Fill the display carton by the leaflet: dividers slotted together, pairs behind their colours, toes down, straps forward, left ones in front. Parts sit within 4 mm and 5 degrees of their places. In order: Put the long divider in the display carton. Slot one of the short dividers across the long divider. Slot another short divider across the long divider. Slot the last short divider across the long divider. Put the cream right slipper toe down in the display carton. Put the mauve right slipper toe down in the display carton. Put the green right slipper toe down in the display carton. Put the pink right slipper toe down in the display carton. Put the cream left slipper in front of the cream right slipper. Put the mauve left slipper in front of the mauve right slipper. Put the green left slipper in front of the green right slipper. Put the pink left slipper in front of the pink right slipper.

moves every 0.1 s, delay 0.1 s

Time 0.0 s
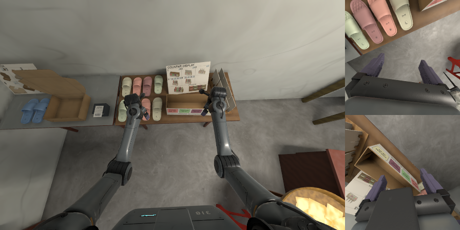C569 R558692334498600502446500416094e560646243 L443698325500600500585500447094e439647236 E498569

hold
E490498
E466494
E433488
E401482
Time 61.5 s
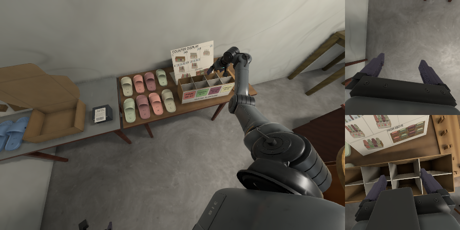C561 R579656434489591541596500527094e577616330 L412685199465593513591530529094e497648138 E451560

B559516523
B563516525
B565517526
B565517526
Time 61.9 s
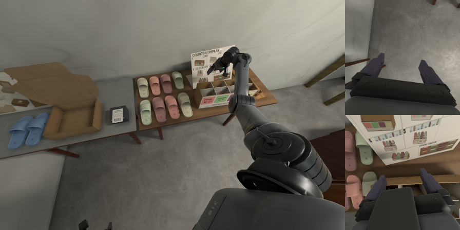C561 R579656434489591541596500527094e576616331 L412685199465593513591530529094e496648139 E451560

B563517525
B561516524
B557515522
B551513520
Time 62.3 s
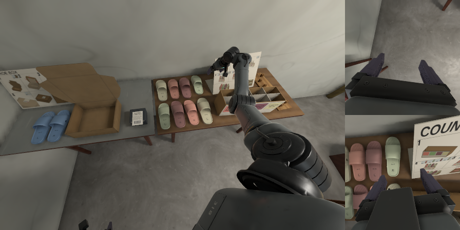C561 R579656434489591541596500527094e577616330 L412685199465593513591530529094e497648138 E451560

B544511518
B536510515
B528507511
B519505507
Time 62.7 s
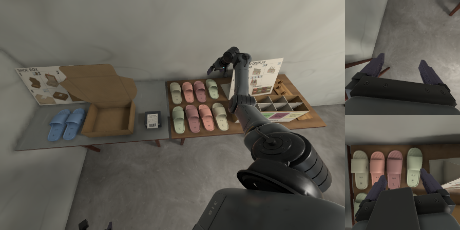C561 R579656434489591541596500527094e579616329 L412685200465593513591530529094e498648137 E451560

B509502504
hold
hold
hold
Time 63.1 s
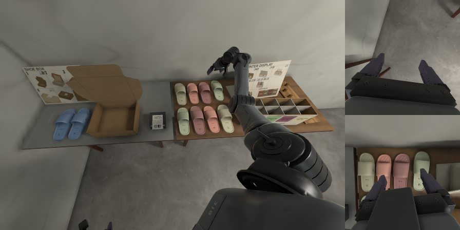C561 R579656434489591541596500527094e581616329 L412685199465593513591530529094e499648137 E451560

hold
hold
hold
R489505496500501500500
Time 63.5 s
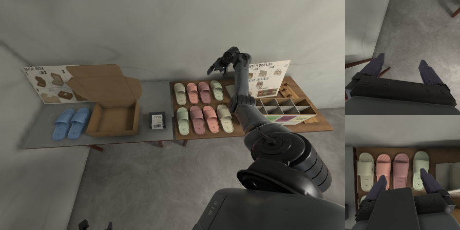C561 R579656434489591541596500527094e581616329 L412685199465593513591530529094e499648137 E451560

R476511491499502500500
R462519486498503500500
R454523484498504500500
R450525483498505500500
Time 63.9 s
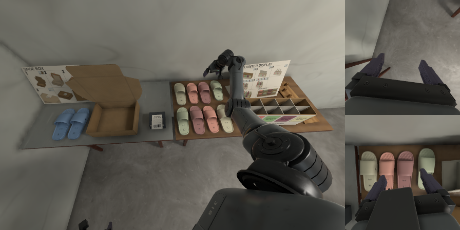C561 R567662430491591540597500523094e573625324 L412685199465593513591530529094e499648137 E451560

R449526482498505500500
R448526482498505500500
R448526482498506500500
R449528483498506500500
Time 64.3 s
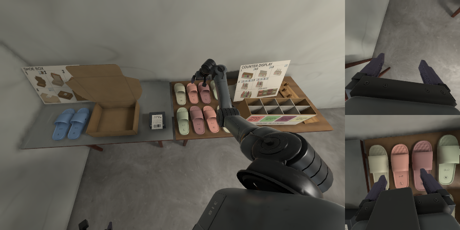C561 R544673422494593537599500515094e566633317 L412685199465593513591530529094e499648137 E451560

R450529483498505500500
R455532484498504499500
R460533487498504499500
R473528491
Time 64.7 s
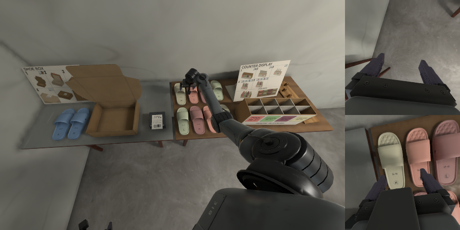C561 R523687415498594535600499507094e560635315 L412685199465593513591530529094e499648137 E451560

R485521495
R495512498
R499504499
R500500500
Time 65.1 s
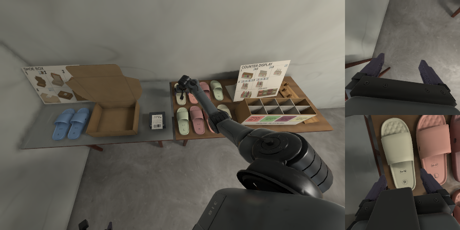C561 R517695413499594534600499506094e558635315 L412685199465593513591530529094e499648137 E451560

hold
hold
R500511501
R500522501
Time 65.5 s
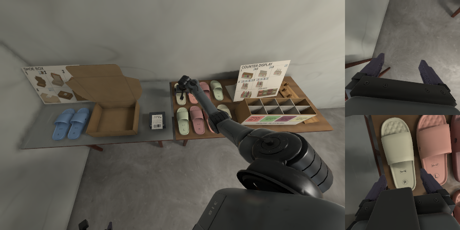C561 R517696413498594534600500506094e558635315 L412685199465593513591530529094e499648137 E451560

R500526501
R500525501
R500521501
R500517500
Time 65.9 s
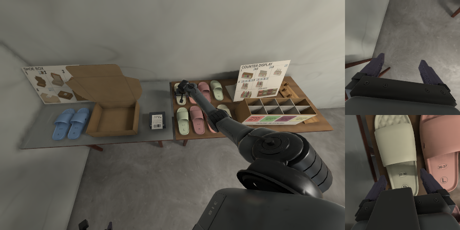C561 R517707413498594534600499506094e557633317 L412685199465593513591530529094e499648137 E451560

R500510500
hold
R500500500
hold
hold
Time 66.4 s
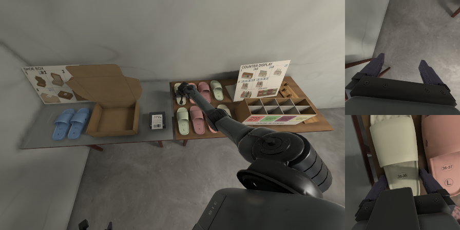C561 R517710413498594534600500506094e556633317 L412685199465593513591530529094e499648137 E451560

hold
R500500500500500500464
hold
hold
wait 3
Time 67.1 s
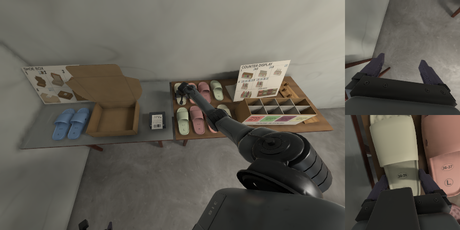C561 R517710413498594534600500506082e556633317 L412685199465593513591530529094e499648137 E451560

hold
hold
R500493499
R500482496
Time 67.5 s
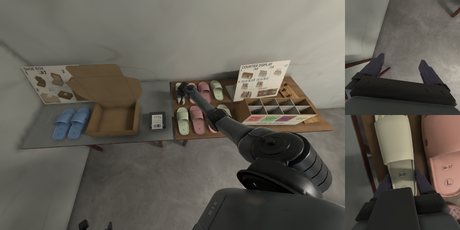C561 R517710413498594534600500506064e557634316 L412685199465593513591530529094e499648137 E451560

R500469494
R500457493
R500447495
R500440498
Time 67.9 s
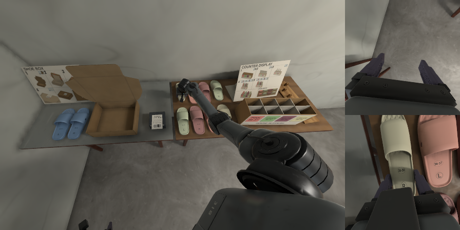C561 R517694410498594534600500506062e559637312 L412685199465593513591530529094e499648137 E451560

R500438500
R500439501
R500448500
R500462500
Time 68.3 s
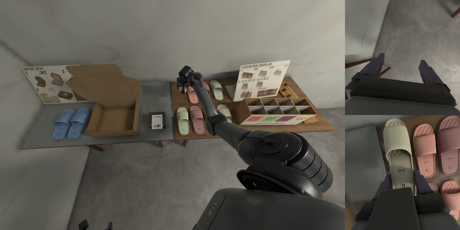C561 R517668410498594534600500506062e552636313 L412685199465593513591530529094e499648137 E451560

R500477500
R500490501500500500500
hold
R500500500
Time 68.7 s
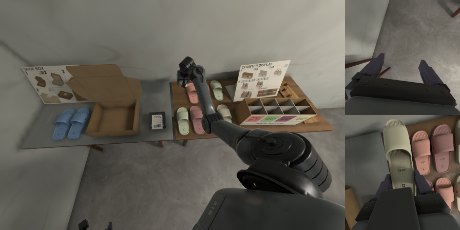C561 R517660410498594534600500506062e549635314 L412685199465593513591530529094e499648137 E451560

hold
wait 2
R500511501
R500523502
R500529502
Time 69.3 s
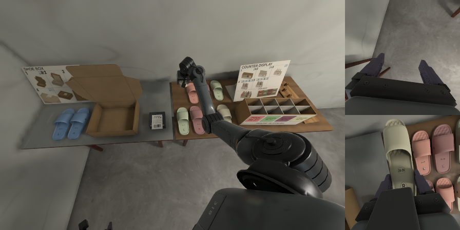C561 R517663410498594534600500506062e551636313 L412685199465593513591530529094e499648137 E451560

R500530502e513501501
R500531502
R501530503
R500531502
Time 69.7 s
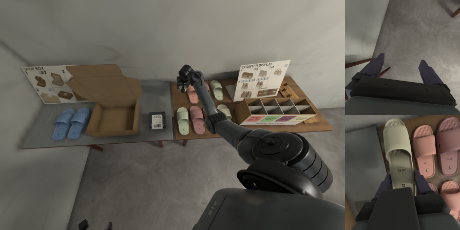C561 R518677411498594534600500506062e556636314 L412685199465593513591530529094e499648137 E451560

R499530502
R499530502
R500530502
R501530502
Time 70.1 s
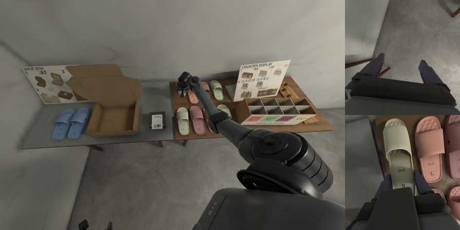C561 R517691412498594534600500506062e559635315 L412685199465593513591530529094e499648137 E451560

R500530502
R499529502
R499527502
R500521502
